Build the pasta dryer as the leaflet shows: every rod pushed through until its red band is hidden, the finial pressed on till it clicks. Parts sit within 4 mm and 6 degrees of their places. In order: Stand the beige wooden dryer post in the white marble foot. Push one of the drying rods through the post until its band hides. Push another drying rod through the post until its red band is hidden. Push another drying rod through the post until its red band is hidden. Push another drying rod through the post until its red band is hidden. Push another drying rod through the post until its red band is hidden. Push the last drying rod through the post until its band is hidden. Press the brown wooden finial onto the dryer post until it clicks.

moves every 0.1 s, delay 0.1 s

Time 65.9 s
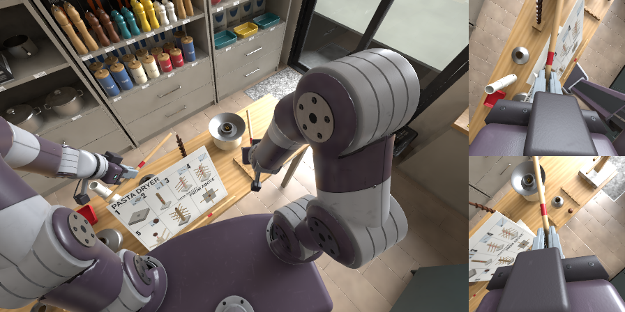C558 R517648345496580560600500506011e534537290 L419649325522591534584500446011e430537278

B515430460
B515432462
L500499499 B515435464
B514439466
B513443467
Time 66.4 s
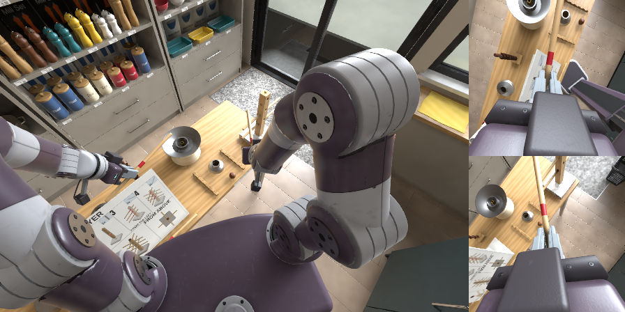C558 R517648345496580560600500506011e533537290 L418649325522591534584500446011e429537278

B512447470
B511451473
B510456475
B509462478
B507468481
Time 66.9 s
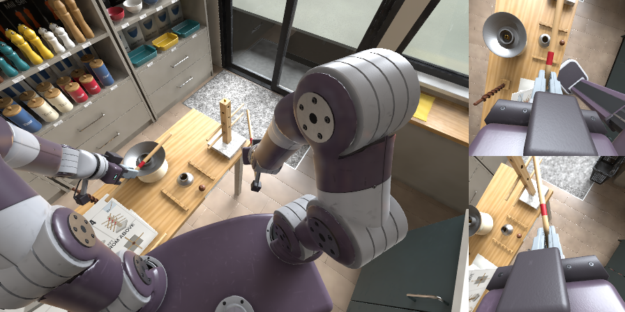C558 R517648345496580560600500506011e531537289 L418648325522591534584500446011e427537277

B506473485
B505479489
B504486492
B502492495
hold
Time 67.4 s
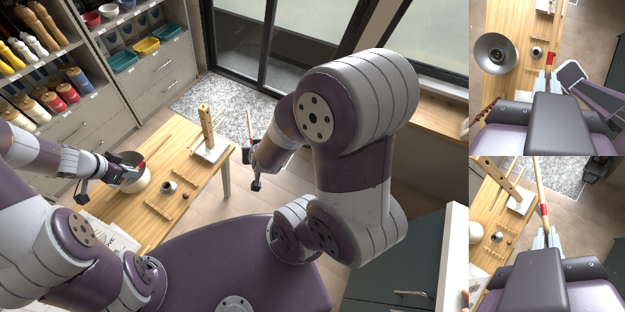C558 R517648345496580560600500506011e529537288 L418648325522591534584500446011e425537275

hold
hold
hold
hold
hold
